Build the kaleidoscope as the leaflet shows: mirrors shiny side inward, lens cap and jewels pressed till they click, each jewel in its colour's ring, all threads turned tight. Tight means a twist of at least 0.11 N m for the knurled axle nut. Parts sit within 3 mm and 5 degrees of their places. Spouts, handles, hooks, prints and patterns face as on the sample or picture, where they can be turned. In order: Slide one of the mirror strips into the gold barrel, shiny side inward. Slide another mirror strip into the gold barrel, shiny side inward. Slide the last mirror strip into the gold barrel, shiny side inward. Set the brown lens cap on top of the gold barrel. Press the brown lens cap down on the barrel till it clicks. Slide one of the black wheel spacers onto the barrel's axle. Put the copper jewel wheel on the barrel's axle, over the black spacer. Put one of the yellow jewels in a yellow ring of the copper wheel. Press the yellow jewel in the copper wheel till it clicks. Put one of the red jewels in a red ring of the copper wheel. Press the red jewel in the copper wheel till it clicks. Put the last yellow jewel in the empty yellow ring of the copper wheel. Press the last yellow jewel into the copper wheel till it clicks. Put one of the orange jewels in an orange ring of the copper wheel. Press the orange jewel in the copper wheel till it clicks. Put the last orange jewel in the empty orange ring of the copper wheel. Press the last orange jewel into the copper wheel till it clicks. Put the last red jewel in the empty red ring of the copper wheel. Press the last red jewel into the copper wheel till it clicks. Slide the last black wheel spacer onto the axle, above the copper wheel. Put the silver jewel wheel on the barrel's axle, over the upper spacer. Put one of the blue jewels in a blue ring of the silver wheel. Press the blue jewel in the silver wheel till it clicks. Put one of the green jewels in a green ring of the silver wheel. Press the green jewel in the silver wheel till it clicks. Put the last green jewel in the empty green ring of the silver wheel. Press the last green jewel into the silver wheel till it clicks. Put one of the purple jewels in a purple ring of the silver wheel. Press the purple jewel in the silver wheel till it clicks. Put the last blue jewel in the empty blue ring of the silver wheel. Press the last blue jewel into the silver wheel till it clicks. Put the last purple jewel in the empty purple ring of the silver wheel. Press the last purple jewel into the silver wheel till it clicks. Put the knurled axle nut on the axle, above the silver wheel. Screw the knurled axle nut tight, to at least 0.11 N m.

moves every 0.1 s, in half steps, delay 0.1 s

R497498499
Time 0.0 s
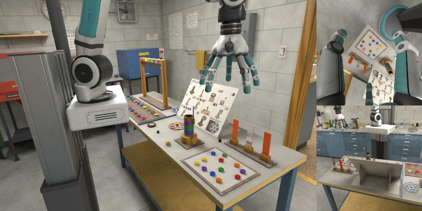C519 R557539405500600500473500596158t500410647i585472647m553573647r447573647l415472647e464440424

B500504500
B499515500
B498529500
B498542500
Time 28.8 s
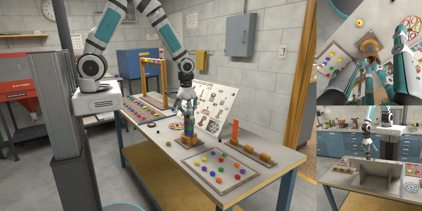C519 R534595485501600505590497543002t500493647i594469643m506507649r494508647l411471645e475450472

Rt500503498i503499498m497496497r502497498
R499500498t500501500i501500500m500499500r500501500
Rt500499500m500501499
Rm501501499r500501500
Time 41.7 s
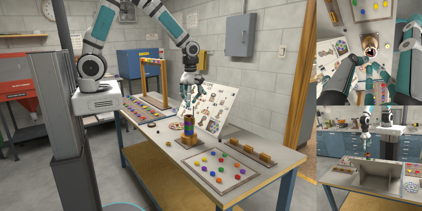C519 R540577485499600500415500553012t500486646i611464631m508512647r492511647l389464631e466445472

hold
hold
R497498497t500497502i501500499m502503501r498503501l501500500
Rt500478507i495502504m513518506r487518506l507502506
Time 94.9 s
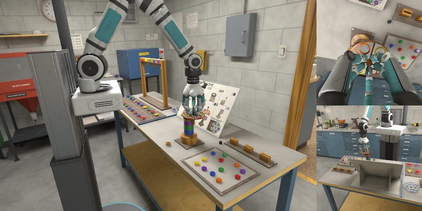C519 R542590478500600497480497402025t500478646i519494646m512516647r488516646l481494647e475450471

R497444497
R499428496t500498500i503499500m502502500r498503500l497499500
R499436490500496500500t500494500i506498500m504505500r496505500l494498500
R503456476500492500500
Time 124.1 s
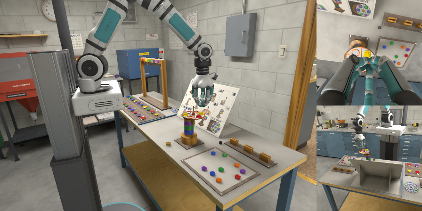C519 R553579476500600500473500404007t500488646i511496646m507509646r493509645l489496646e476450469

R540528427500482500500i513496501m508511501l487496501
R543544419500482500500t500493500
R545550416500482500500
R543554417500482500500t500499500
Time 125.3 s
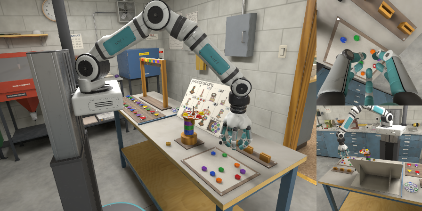C519 R579613429500600501514501401035t500474646i525492647m515521647r485521646l475492647e503481447

R503532491
R497516499
hold
hold
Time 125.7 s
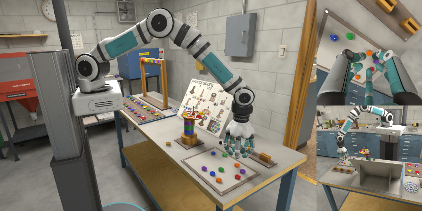C519 R580620427500600500516500401035t500474646i525492647m515521647r485521646l475492647e506488445

hold
R499512503t500501500i498500500m499499500l501501500
R499530503t500504498i494502497m496495497r503496498l506502497
R498548501500502500500t500501500i499500500m499499500r500500501l501500500
R498556501t500501499i498501499m499498499r501499499l502501499
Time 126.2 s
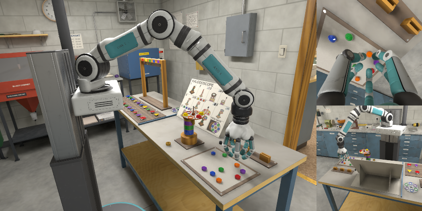C519 R580623427500600500516500401033t500475646i523492646m514519646r485520646l477493646e507490445

R497548499500502500500t500503499i495502498m497496498r503496498l505501498
R498532501t500500501i500500501m500500501r500500501l499500501
R498514501500498500500t500502501i498501501m499498501r501499501l502500501
R498502501500496500500t500502501i499500502m499499502r501499502l501500502
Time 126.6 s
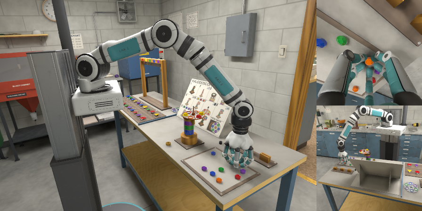C519 R580633427500600500514500401027t500478645i519494645m512516645r487517645l480494645e510498444

Rt500504501i496501501m498497501r502497501l503501501
Rt500504500i495501500m497496500r503496500l504502500
Rt500505500i495502500m497496500r503495500l505502500
Rt500506500i494502500m496495500r504495500l505502500
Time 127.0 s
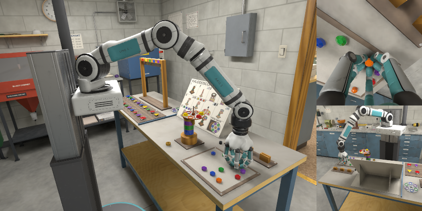C519 R580633427500600500516500401022t500481647i517494647m511515647r488516647l482494647e510498444

Rt500501499i498501499m499499499r501499499l501500499
Rt500503497i494502496m496495496r504495496l506502496
R498498501t500507495i489503493m494491493r507491493l511503493
R498484501t500509495i487504492m492489492r508489492l513504492
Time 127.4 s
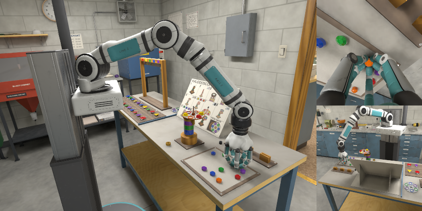C519 R580633427500600500516500401019t500482647i516495647m510514647r489514647l483494647e510498444

R497468503t500508496r507490493l513504493
R490450514500496500500m493490494l512504494
R481438527500490500500r507491494
R472424545500486500500
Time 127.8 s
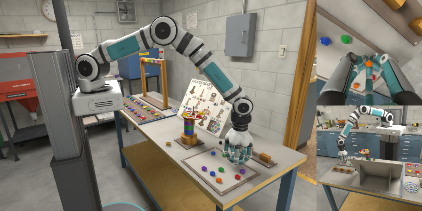C519 R579628428500600500517500401017t500483646i515495646m509513646r490513646l484495646e509493445

R465416555500482500500
R463412560500480500500
R462416565500480500500
R461420567501482502500
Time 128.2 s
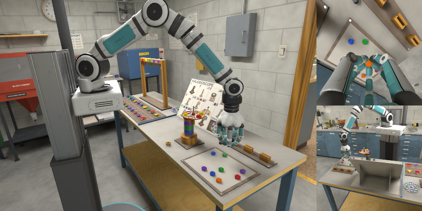C519 R573611439500600500529500404017t500483646i515495646m509513646r490513646l484495646e501476452

R457422568501482502500
R455426571500480500500
R454430573500480500500
R453434578501480502500
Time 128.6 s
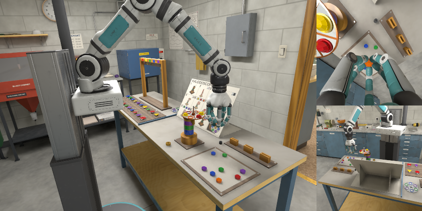C519 R563592456501600500545499410017t500483646i515495646m509513646r490513646l484495646e486458462

R453436578501480502500
R452440578501482502500
R452446578503482501500
R459460568503482501500
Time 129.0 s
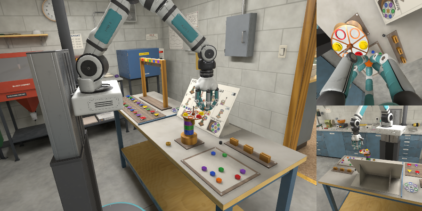C519 R554580471500600499555499417017t500483646i515495646m509512646r490513646l484495646e477451467

R468474552500486500500
R481498531500490500500
R490516514501492502500
R496516501
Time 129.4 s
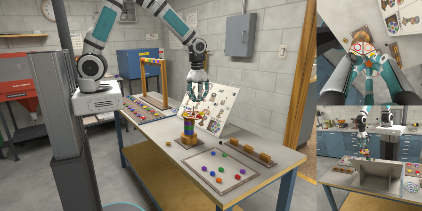C519 R547575483501600499564499423017t500483646i515495646m509512646r490513646l484495646e470447471

R499506498502498499500
R497498497
hold
R497500499
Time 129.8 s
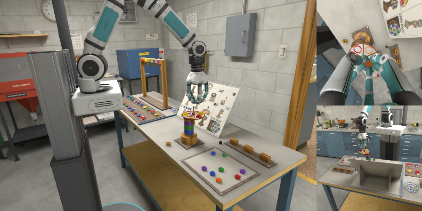C519 R547577484500600500566500425017t500483646i515495646m509512646r490513646l484495646e471448471

R499512504
R499526509500498500500
R497544509500496500500
R495554510
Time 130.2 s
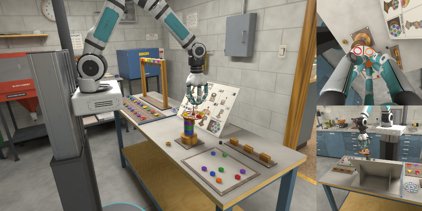C519 R547580485500600500566500425017t500483646i515495646m509512646r490513646l484495646e473449472

R495546506
R498530501t500506497i491503495m495492495r504493496l510503495
R499514498500504500500t500502499i497501499m498497499r502498499l503501499
R501502497500508500500t500499500i501500500m500501500r500501500l499500500
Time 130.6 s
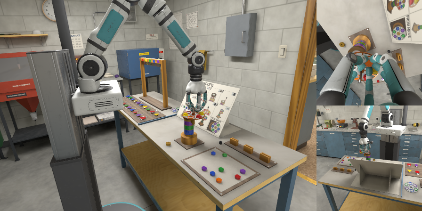C519 R547590486500600500567500426017t500483646i515495647m509513646r490513646l484495646e478452474

hold
Rt500499500m500501500r500501500
R497500497i501500500m501501500r499501500l499500500
Rt500498499i501499499m501501499r499501499
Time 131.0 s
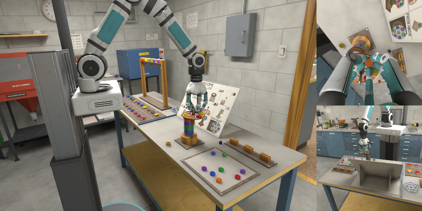C519 R547590486500600500565500424020t500481646i517494647m510514647r489515647l482494647e479453474

hold
Rt500499500
Rt500501500
R499498496
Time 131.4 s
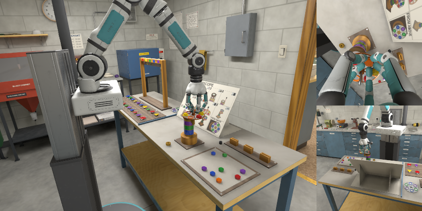C519 R547591486500600500565500424023t500480646i518493646m511515646r489516646l481494647e479453474

Rt500501500
hold
Ri500501500
hold
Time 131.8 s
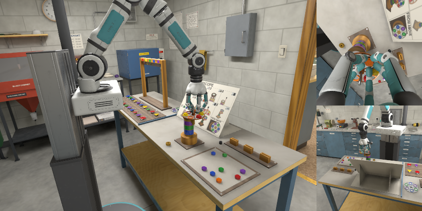C519 R547591486500600500565500424022t500481646i518493646m511515646r488516646l481494647e479453474

R497494499
R497486499
R499480498t500502501i497501500m499498501r501499501l504501500
R499480498t500503501i496501500m498497501r503496501l505502500
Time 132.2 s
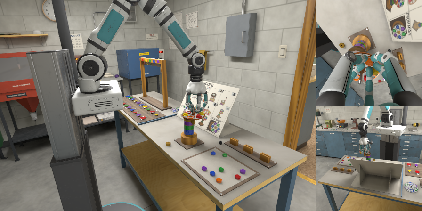C519 R547589486500600500565500424022t500481646i518494646m511515646r488516646l481494647e478452474

R499484498t500504501r502497501l506502500
Rt500505500i495502500m496495500r503496500l505502500
Ri497501500m498498499l502500499
R497500499t500513493i483506490m489485489r511485490l518505489
